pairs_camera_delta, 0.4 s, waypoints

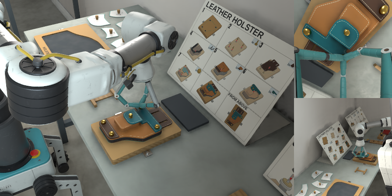R -20 44 1003, 0 76 65, -62 -51 60, 0, tips 0 -4 164, 4 3 164, -5 4 165. Base. Camera 704, 0 -76 -64

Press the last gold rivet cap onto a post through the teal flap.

position x=-1 y=-2 z=-4 rotation rx=-0.6 ry=-0.4 rz=+0.3 thumb thumb_x=+0 thumb_y=+5 thumb_z=-1 index index_x=-9 index_y=-6 index_z=-2 middle middle_x=+9 middle_y=-6 middle_z=-2 | base forward=+0 left=+0 turn_left=+0.0
